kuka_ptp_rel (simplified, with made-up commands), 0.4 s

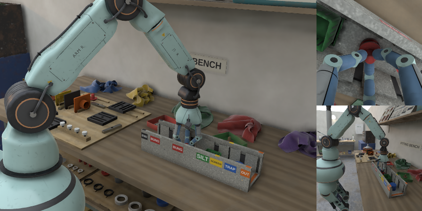R joints 26 35 102 3 39 -119, 443 -228 59, -1 0 -100, 1 100 0, 12, tips 0 -13 146, 13 7 146, -12 7 146. Torso joints 305. Base. Camera -448 -729 616, 76 54 -37, 59 -81 2

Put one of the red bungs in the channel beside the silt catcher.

PTP_REL {A1 -0.01, A2 0.24, A3 0.00, A4 0.02, A5 -0.23, A6 -0.01}
GRIP(14.3)
SET_thumb({thumb_x 0.0, thumb_y -17.7, thumb_z 8.2})
SET_index({index_x 22.3, index_y 12.7, index_z 13.2})
SET_middle({middle_x -22.1, middle_y 12.6, middle_z 13.1})
